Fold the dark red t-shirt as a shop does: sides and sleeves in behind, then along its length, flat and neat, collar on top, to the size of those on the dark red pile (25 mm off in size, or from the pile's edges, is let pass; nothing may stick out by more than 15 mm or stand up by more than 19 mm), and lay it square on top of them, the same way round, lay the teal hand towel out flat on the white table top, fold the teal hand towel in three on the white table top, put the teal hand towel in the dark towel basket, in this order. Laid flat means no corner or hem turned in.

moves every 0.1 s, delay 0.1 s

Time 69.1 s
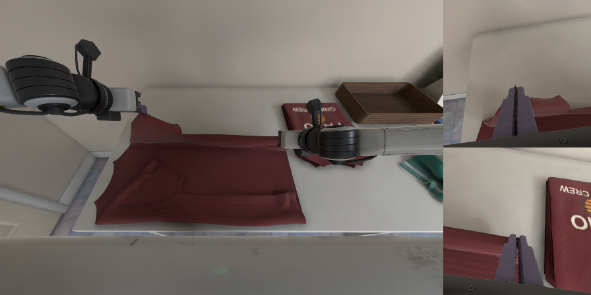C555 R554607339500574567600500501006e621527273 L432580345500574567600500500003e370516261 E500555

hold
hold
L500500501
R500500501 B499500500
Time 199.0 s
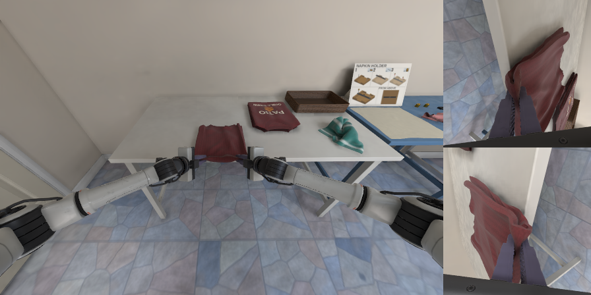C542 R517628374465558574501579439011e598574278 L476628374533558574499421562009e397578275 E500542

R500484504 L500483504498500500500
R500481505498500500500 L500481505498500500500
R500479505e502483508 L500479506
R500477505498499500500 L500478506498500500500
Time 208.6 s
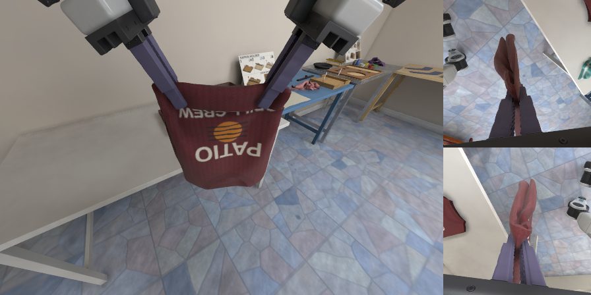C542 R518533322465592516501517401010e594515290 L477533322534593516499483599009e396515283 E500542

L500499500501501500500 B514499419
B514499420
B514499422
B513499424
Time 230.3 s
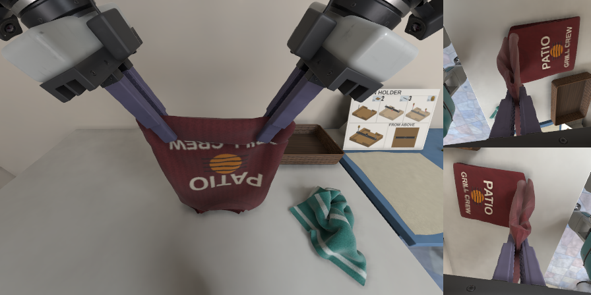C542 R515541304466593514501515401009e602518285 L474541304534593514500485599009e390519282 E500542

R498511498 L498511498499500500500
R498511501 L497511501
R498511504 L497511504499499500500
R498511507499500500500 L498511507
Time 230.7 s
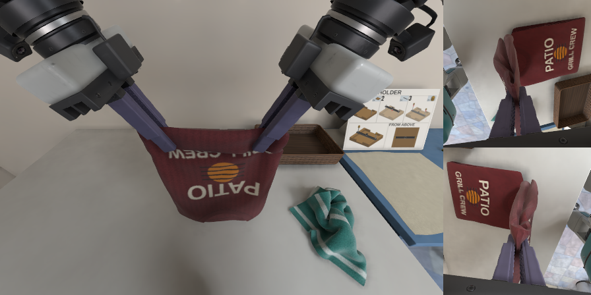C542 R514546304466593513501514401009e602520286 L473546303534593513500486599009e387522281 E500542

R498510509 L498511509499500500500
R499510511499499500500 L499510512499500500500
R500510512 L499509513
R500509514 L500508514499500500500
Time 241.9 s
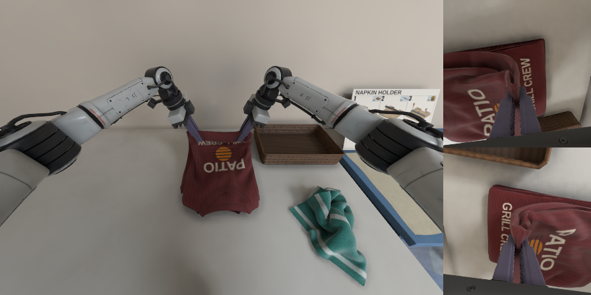C542 R515597372466593511501512401009e575542299 L475597372534593512499488599009e417543298 E500542

R501511509502500500500 L500511509502500500500
R500510508 L500511508
R500510508 L500510508
R500511507501500500500 L501511508501499500500
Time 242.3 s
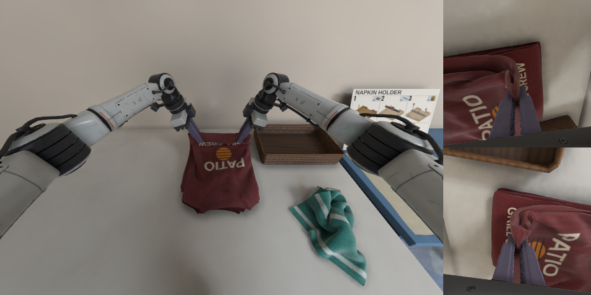C542 R516602376466593513500514401009e572544300 L475602376534593513500486599009e420545298 E500542

R501512507502500500500 L501511507502499501500
R501511507 L500511506502500500500
R500510506501500500500 L500511506
R500510505502500500500 L500511506501500500500
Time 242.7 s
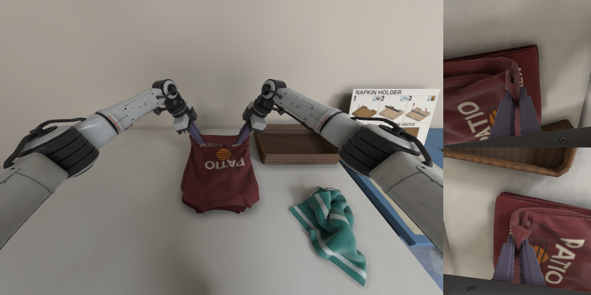C542 R516607379465593515500516401009e569546300 L475607379534593515500484599009e423546299 E500542

R501511505 L500510505
R501510504 L500509504502499500500
R499508504501499499500 L500508504
R500508503502500499500 L499508503501500500500
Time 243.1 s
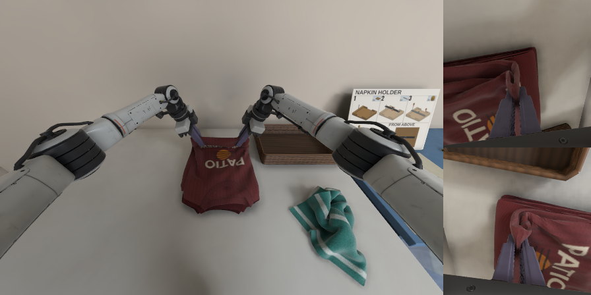C542 R516611381465592516500517402009e567548300 L475611381534592517499482598009e425548299 E500542

R501508502502500500500 L500508502501500500500
R501505502 L500505502
hold
hold
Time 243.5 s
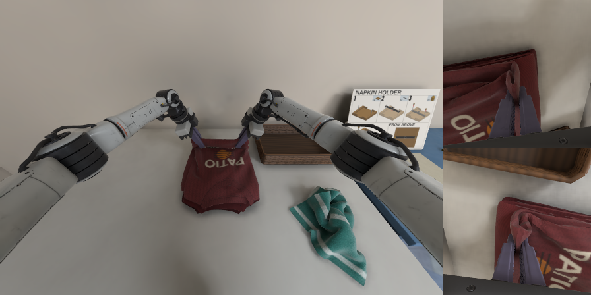C542 R516614382465592518501519402009e566549300 L475614382534592518499481598009e426550299 E500542

hold
hold
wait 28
R500502500 L500502500501500500500
R500504500501500500500 L500504501
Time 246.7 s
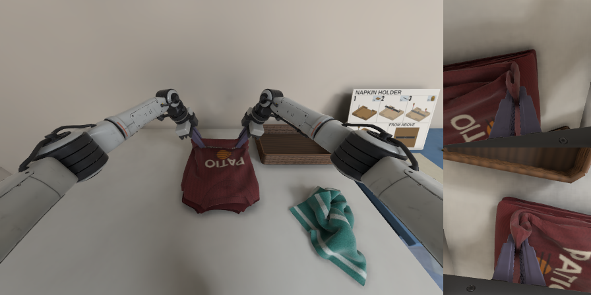C542 R516614382466592518501519402009e566549300 L475614382534592518499481598009e426549299 E500542

R500505501502500500500 L500505501502500500500
R500505501502500500500 L501504501
L500503501501499500500
R500503500501500500500 L500502500501499500500
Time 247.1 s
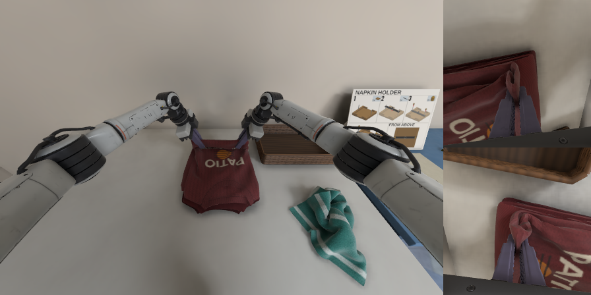C542 R516615382465592520500522402010e568551299 L475615382534592520500479598009e425551298 E500542

L500502500501500500500
R500502500500500500510 L500501500500500500510
R500502501500500500503 L500501501500500500504
R500502501501499500515 L500501501501500500516
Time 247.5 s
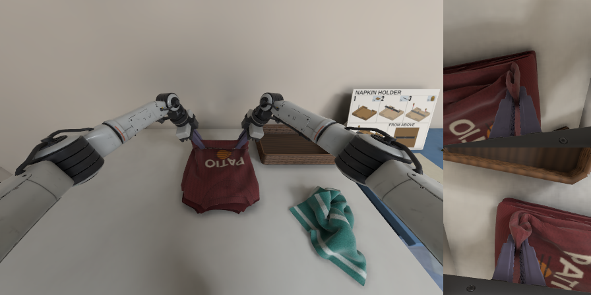C542 R516615382465591521500522403010e569551299 L475616382534592521499478597009e424551298 E500542

L500501501
R500501501501500500511 L499500502501500500521
R500499503502500500500 L500499503502500500500
R500499504503500499523 L500498504503500500508
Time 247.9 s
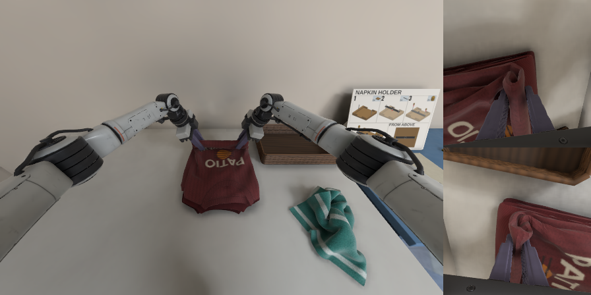C542 R516616382465591522501524403022e570551299 L475616383534591523500476597030e423551298 E500542

R499498505503500500500 L500498505503500500500
R499497507504500500508 L500498506504500500508
R500497508504500500500 L501497507504500500500
R500497508504500500507 L500497508504500500507
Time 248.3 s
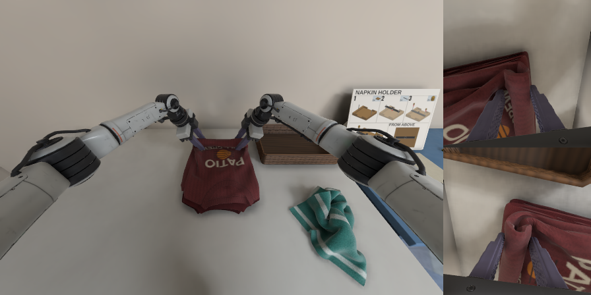C542 R516615385466590527501529404045e571551299 L475615385534590528500471596046e422552298 E500542

R500497509504500500500 L500496509504500500500
R500497508504500500508 L500497509504500500508
R499497508504500500500 L500497509504500500500
R500497508504500500500 L500497508504500500500
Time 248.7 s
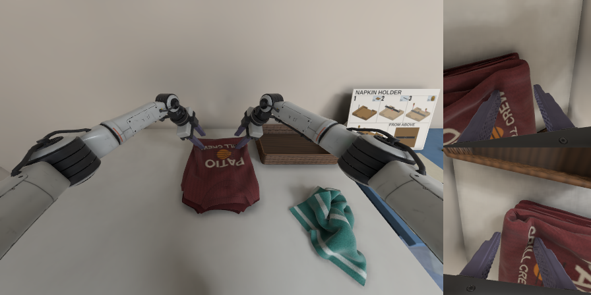C542 R516613389466588532501535406060e571551299 L475613389534588533500465594061e422552298 E500542

R500497509504500500500 L500497509504500500500
R500498509504500500500 L500498509504500500500
R500498509503500500500 L501498509503500500500
R500498509503500500503 L500498509503500500503
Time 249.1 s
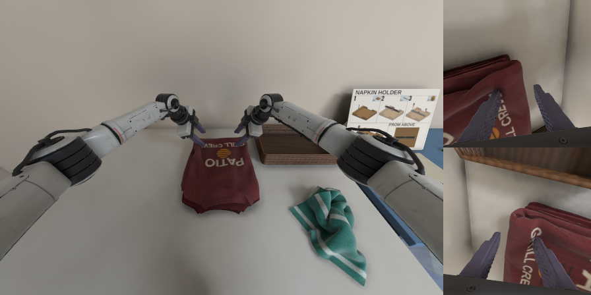C542 R516612392466586537501540408060e570551299 L475612392534586538500460592061e422551298 E500542

R500498509504500500500 L500498509504500500500
R500498508504501500504 L499498508504500500500
R500497506503500500500 L500498506503500500500
R500497504503500500500 L500497504503500500500
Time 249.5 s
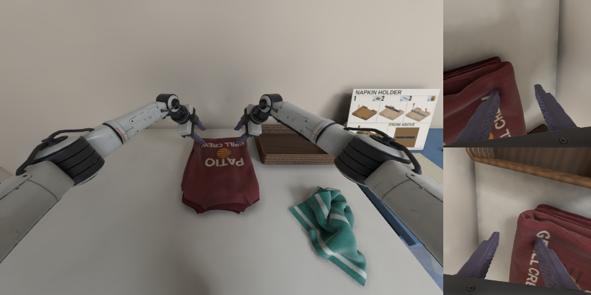C542 R516611396466584542501545411064e569551299 L475611396534584542500455589064e424551298 E500542

hold
R500500501
hold
hold
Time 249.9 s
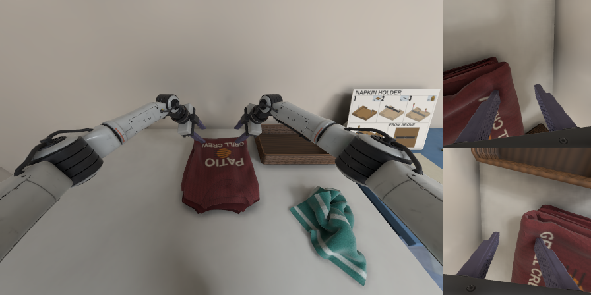C542 R516611397466583544501547412064e569551299 L475611397534583544500453588064e423552298 E500542

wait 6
R500496499 L500496500
R500491499 L500491499
R500486499 L500486498
R500482498 L500483498
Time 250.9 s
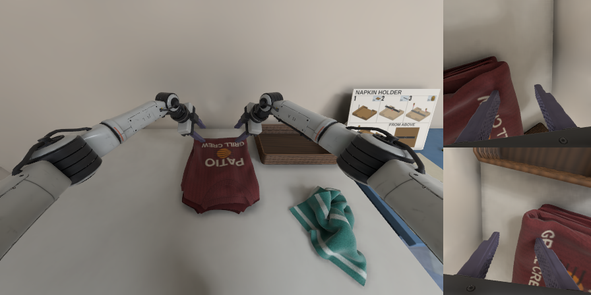C542 R516609397466583544501547412064e570550299 L475609397534583544500453588064e422551298 E500542

R500481497 L500481497
R500481496 L500480496
R500482496 L500482496
R500484494500500500496 L500484495500500500497
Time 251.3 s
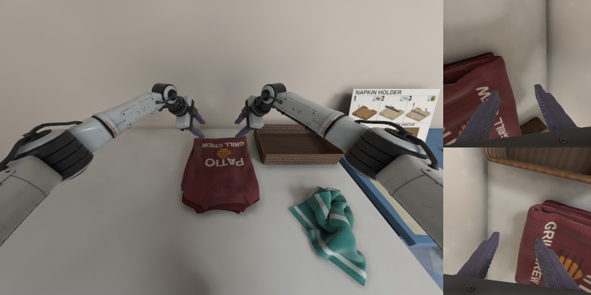C542 R516601396466583544501547412064e573547299 L475601395534583544500453588064e419547298 E500542

R500487491498500501500 L500487492498500500500
R500489488496500500493 L500490488496500500494
R500490483496500500500 L500490483496500499500
R500491478495500500496 L500491478495500499496
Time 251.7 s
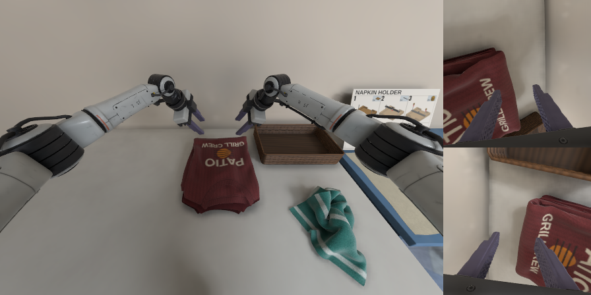C542 R516594392466584542500544410057e576544299 L475595392534584542500456590058e417544297 E500542

R500492474495499500500 L500492473495500500500
R500493471495499500497 L501493470495500500497
R500494468495500500500 L500494468495500500500
R500494469495500500500 L500494469495500500500
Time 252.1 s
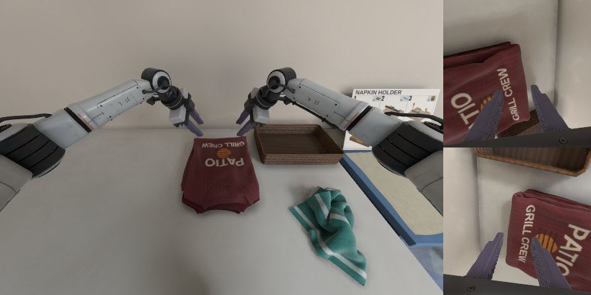C542 R516591380466587536501538408050e583542297 L475591380534587536499462592051e409543295 E500542

R500497480 L500497480
hold
hold
hold
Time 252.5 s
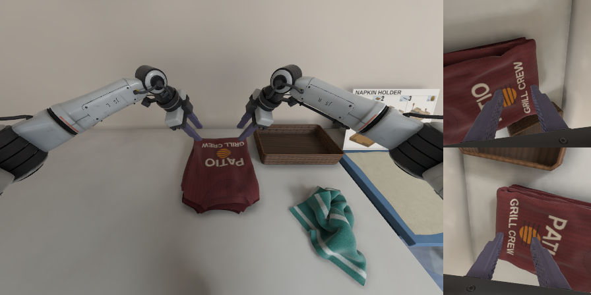C542 R516589372466588532501534406050e588542295 L475589372534588533499465594051e404542293 E500542

hold
hold
R504502495503495500500 L496503496503505500500
R508504490505490500500 L492505491505510500500
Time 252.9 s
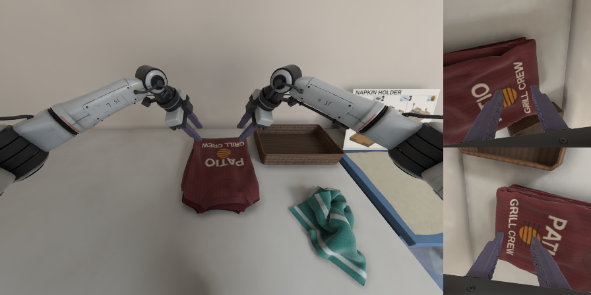C542 R516589371465588532502535406050e588542295 L475589371534588533500465594051e404542293 E500542

R510505488506489500500 L490506489506512500500
R509505488506489500500 L490506489506512500500
R509506488506488500500 L490507489506511500500
R509506489506488500500 L490506489506511500497
